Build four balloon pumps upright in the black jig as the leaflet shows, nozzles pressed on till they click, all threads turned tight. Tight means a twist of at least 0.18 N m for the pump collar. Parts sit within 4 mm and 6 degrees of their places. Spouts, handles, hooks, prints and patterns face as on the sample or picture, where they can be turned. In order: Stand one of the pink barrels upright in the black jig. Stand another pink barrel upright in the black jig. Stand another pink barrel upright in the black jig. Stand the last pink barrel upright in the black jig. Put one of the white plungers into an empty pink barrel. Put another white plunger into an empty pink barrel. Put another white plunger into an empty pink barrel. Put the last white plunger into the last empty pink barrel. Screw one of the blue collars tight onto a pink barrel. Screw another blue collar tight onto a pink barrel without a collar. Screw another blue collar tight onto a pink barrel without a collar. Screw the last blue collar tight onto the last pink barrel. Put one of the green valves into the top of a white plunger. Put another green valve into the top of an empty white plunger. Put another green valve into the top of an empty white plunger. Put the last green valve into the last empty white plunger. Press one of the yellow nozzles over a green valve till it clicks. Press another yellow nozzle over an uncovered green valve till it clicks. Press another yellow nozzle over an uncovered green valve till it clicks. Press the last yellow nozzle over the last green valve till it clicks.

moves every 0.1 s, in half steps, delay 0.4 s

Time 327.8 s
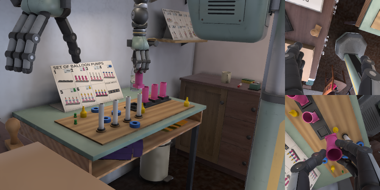C515 R496549535502600497548496413030t500479644i523515645m500526647r477515644e557444561 L454520379500600500547500588126t500576645i523426647m500426647r477426647e472437309

R500540504503498501500
R503524501
R502510499
hold
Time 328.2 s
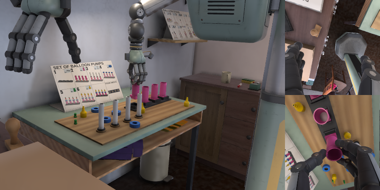C515 R493565544502600497559496419030t500479644i523515645m500526647r477515644e553452561 L454520379500600500547500588126t500576645i523426647m500426647r477426647e472437309

hold
hold
hold
hold
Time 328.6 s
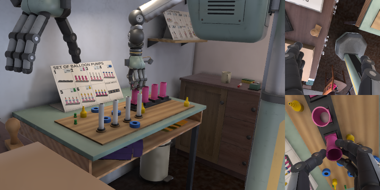C515 R493570544502600498559497419030t500479644i523515645m500526647r477515644e551456561 L454520379500600500547500588126t500576645i523426647m500426647r477426647e472437309

hold
R501498497
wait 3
R503500501496500500500
R502502504493500499500
R502506504493498499500
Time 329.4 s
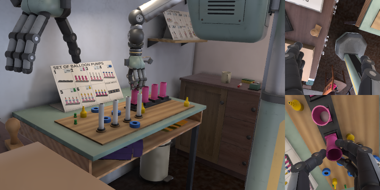C515 R493569544502600498559497419030t500479644i523515645m500526647r477515644e551456561 L454520379500600500547500588126t500576645i523426647m500426647r477426647e472437309

R503510501
R503514501
R502516499
R502514499t500509498
